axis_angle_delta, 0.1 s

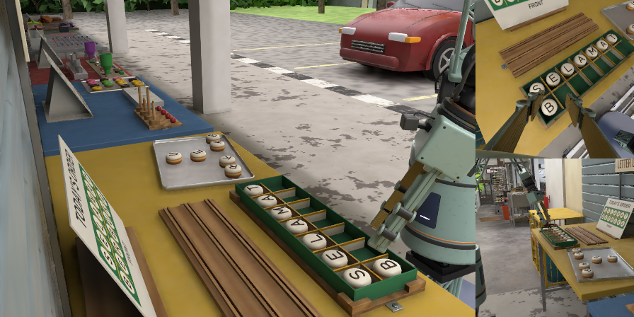R 643 358 102, 30 -29 -91, -70 -71 0, 62. Camera 1198 912 532, -39 -85 -36, -91 42 -1

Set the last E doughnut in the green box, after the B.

position: 0.8 -4.7 0.8; rotation: 0.31 0.09 0.95 1.6
